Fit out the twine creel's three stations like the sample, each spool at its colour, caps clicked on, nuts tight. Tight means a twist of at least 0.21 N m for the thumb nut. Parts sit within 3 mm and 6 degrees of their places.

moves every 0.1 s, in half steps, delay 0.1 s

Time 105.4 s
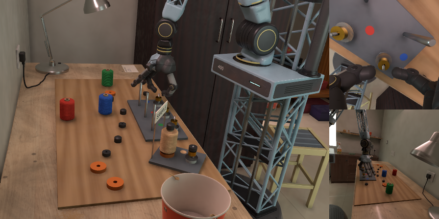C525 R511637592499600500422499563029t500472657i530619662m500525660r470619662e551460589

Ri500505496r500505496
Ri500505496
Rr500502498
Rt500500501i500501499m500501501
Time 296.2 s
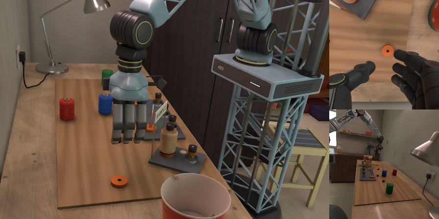C525 R486616458500600498525498403035t500470676i530528678m500528678r470528678e552487533

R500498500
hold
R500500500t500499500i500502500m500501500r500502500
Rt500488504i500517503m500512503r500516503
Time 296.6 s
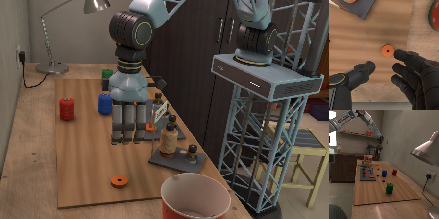C525 R486616458500600498525498403035t500470676i530528678m500528678r470528678e552487533

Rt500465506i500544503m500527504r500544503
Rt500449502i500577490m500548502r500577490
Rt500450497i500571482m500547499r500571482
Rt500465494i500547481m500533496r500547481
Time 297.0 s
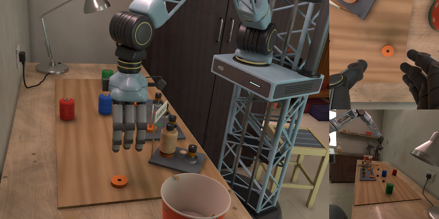C525 R486616458500600498525498403106t500434682i530586679m500563683r470586679e552487533

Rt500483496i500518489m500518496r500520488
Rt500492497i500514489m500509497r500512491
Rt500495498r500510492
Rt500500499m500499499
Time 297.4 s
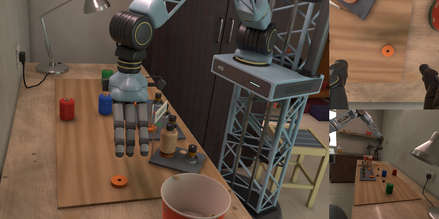C525 R486616458500600498525498403152t500410677i530619661m500589679r470619662e552487533

Rt500504499m500494499
R500500500t500508500m500491500r500501499
Rt500510500m500490500
Rt500510500m500490500
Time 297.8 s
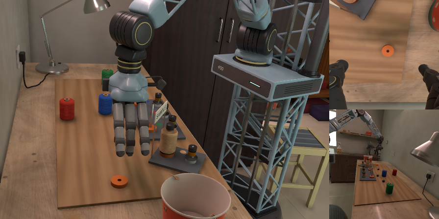C525 R486616458500600498525498403144t500415676i530624657m500582678r470625657e552487533

Rt500509499m500490499
Rt500507499m500490499
Rt500506499m500490500
Rt500506499m500489500
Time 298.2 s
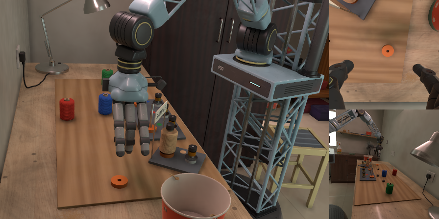C525 R486616458500600498525498403121t500425676i530624657m500569678r470625657e552487533

Rt500507500m500489501
Rt500508500m500488500
Rt500509500m500488500
Rt500509500m500488499
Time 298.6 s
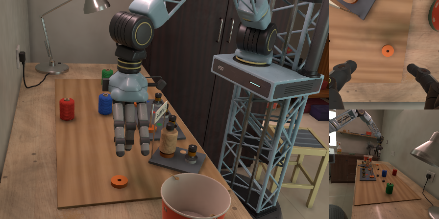C525 R486616458500600498525498403100t500432676i530624657m500556678r470625657e552487533

Rt500509500m500489494
Rt500509500m500489489
Rt500509500m500489485
Rt500509500m500496493
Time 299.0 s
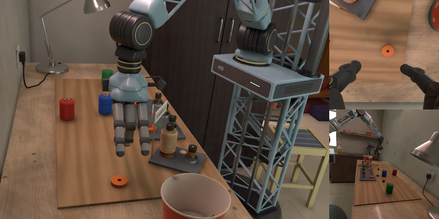C525 R486616458500600498525498403075t500442676i530624657m500540670r470625657e552487533

Rt500510498m500496493
Rt500511492m500498496
Rt500512487
Rt500511484
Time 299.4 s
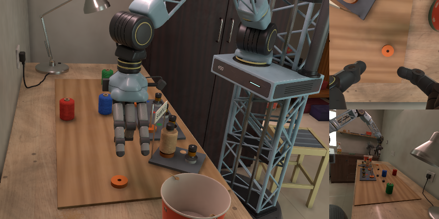C525 R486616458500600498525498403057t500455672i530624657m500534661r470625657e552487533

Rt500507495i500499501m500497499r500499501
Rt500497504i500501500m500501500r500501500
Rt500498501m500501500
Rt500501495m500501500
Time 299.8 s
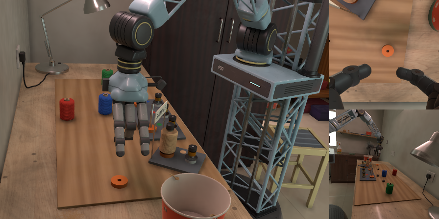C525 R486616458500600498525498403048t500462663i530625657m500533660r470625657e552487533

Rt500501499i500498501m500497499r500498502
R500502500t500500499i500501499m500501500r500500499
R499506498t500500499i500503497
R499512498t500501496m500502501
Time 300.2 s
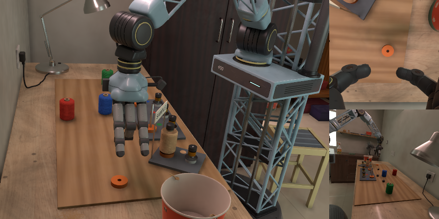C525 R486617458500600498525498403048t500462662i530621660m500533660r470623659e552487533

R499516498t500501497r500503497
R499520498r500503497
R499524496r500503497
R499528496
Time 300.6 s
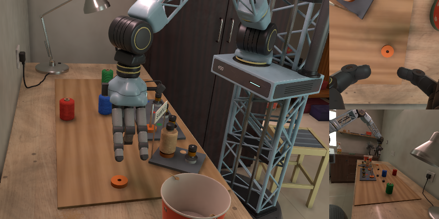C525 R486620457500600498525498403049t500463658i530623659m500535660r470620661e551489531

R499532496r500503497
R499534496r500503497
R500534494r500503497
R500536494r500503497
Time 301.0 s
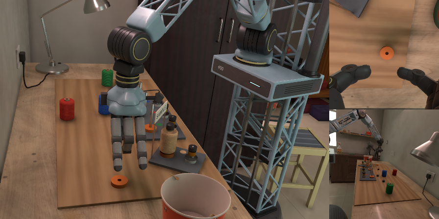C525 R486627456500600499525499403049t500463658i530623659m500535660r470617663e549493529

R499536496r500504496
R499534496
R501534496r500506495
R501532496
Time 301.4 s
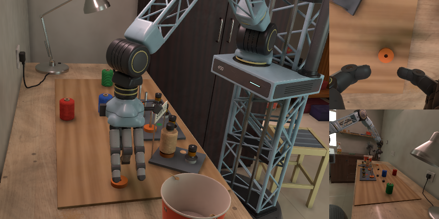C525 R486634455500600499525499403049t500463658i530623659m500535660r470615665e547497526

R499530496
R499528498r500505496
R499528498i500503497r500505496
R501524496r500505496
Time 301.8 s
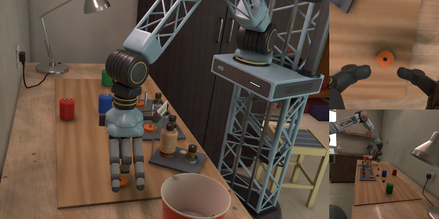C525 R486641454500600499525499403049t500463658i530623659m500535660r470619662e546501524

R501522496r500504496
R501520498r500503497
R498518499
R498514499
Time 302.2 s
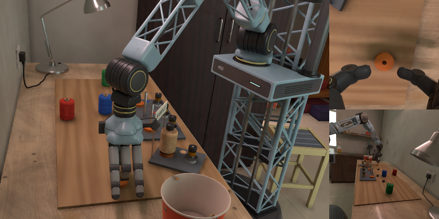C525 R486645454500600499525499403049t500463658i530622659m500535660r470624658e545504523

R501512498
R501512498
R500510500
R499508502
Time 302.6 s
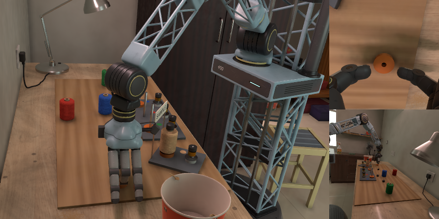C525 R486648453500600499525499403049t500463658i530622659m500535660r470624657e544505522

R499506502
R500504500
R500502500
hold
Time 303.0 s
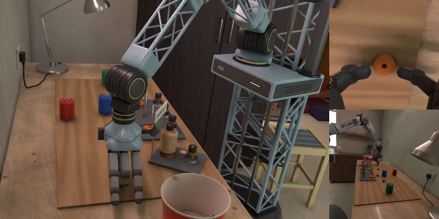C525 R485649453500600499525499403049t500463658i530622659m500535660r470624657e544506522

hold
hold
R500508500
R500516500
R500524500
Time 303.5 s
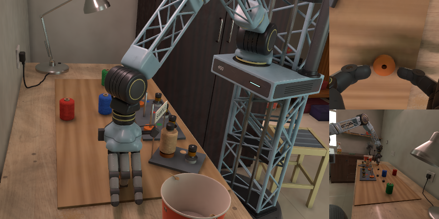C525 R486651453500600499525499403049t500463658i530622659m500535660r470624657e543507521

R500522500
R502518501
R500512500t500501500i500502498m500498500e504506493
Rt500504500m500495500
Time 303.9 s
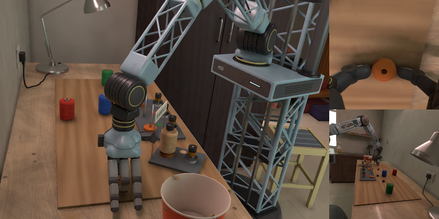C525 R486655453500600499525499403048t500463658i530622659m500535660r470624657e543509520

R500502500
Rt500499500i500503497m500499499
Rt500500501i500503498m500497498r500499501
Rt500502500i500499501m500494498r500493506
Ri500494505m500494498
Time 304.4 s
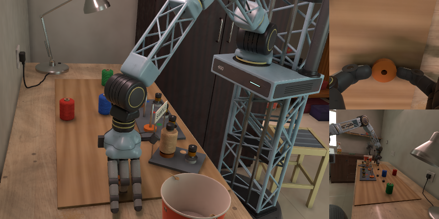C525 R486655453500600499525499403045t500465658i530622659m500533660r470624657e543509520

Rt500503499i500492506r500492506
Ri500491507r500492506
Rt500504499i500492506m500493499r500492506
R499498502i500492505r500492505
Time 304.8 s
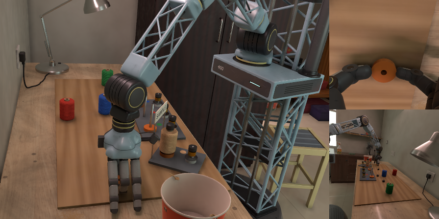C525 R486655453500600499525499403044t500465658i530614666m500532660r470615664e543509520

R500494500i500494504r500492505
R500484500t500504499m500493498r500492505
R501472504i500495503r500492505
R501450519500504500500i500496502r500492505
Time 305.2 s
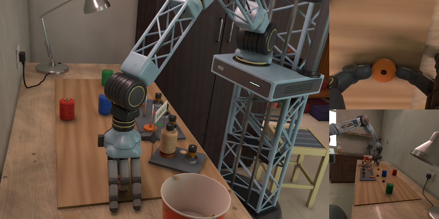C525 R486653453500600499525499403043t500465658i530607671m500531660r470605671e544507521

R502430538500506500500
R506426562500514500500i500497501
R509438583500520500500i500496502r500499500
R509454598501524498500
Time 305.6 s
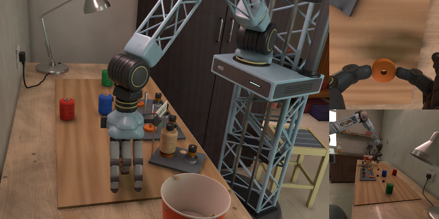C525 R486641461500600498520498402043t500465658i530602673m500531660r470598675e547497527

R509462604501526498500i500496502
R509468606501526498500r500498501
R509472604502526501500e527448547
R509474606502528499500i500498501r500497501e527452545
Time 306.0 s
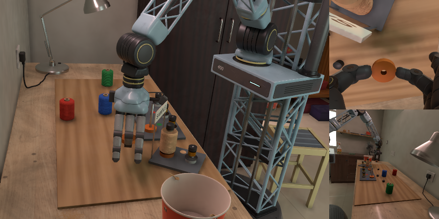C525 R489632484500600497500497400043t500465658i530598675m500531660r470597675e552480541

R511474605502528499500
R509474606502526499500
R509474606502526501500
R509476606500526500500
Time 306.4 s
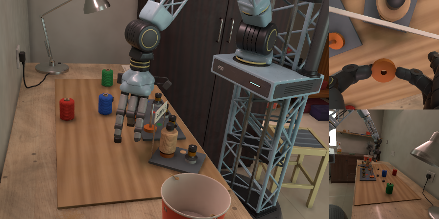C525 R491627506499600498480498402043t500465658i530596676m500531660r470595676e557471552

R511474606501526498500
R509474606502526499500
R511474606502528499500
R511476606502528499500
